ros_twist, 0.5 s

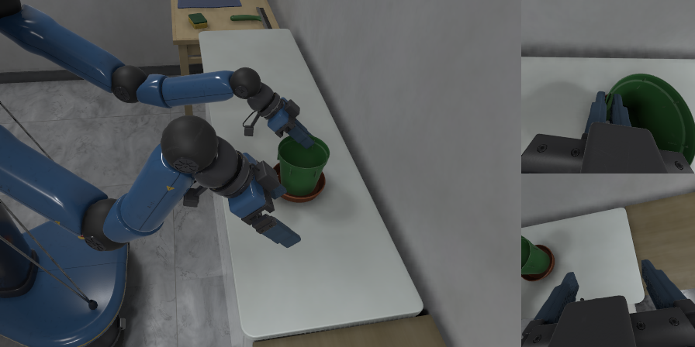R 667 -453 264, 64 0 -77, 0 -100 0, 94. L 824 -103 113, 71 -29 -64, -29 -95 11, 11. Camera 529 -858 789, 16 68 -71, 98 -17 5

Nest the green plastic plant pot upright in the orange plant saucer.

right_twist: {linear: {x: 0.000, y: 0.000, z: 0.000}, angular: {x: 0.00, y: 0.00, z: 0.00}}
right_gripper: {position: 0.094}
left_twist: {linear: {x: 0.000, y: 0.000, z: 0.000}, angular: {x: 0.00, y: 0.00, z: 0.00}}
left_gripper: {position: 0.046}
